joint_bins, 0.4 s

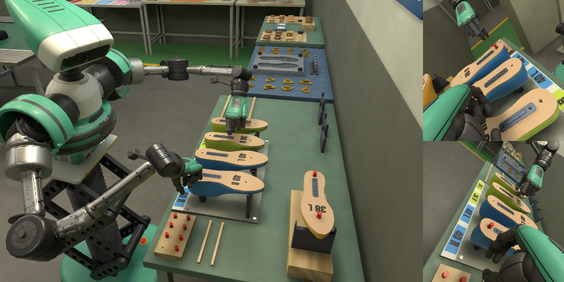R joints 51 53 -34 114 92 -79 -33, 446 -138 156, 2 5 -100, 19 98 5, 16, tips 16 32 125, 24 62 125, 6 62 126, -10 40 66, -22 39 59. L joints 79 50 -63 83 109 -83 -61, 529 196 154, -1 0 -100, 1 100 0, 13, tips 17 -27 107, 17 -66 108, 6 -43 74, -10 -40 66, -22 -39 59. Torso joints 233. Base. Camera 706 -804 802, -21 80 -56, 97 23 -3

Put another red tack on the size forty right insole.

98 153 148 94 164 119 43 42 128 128 128 128 128 128 128 128 128 128 128 128 128 128 128 128 128 128 128 128 128 128 34 128 128 128 128 128 128 128 128 128 128 128 128 128 128 128 128 128 128 128
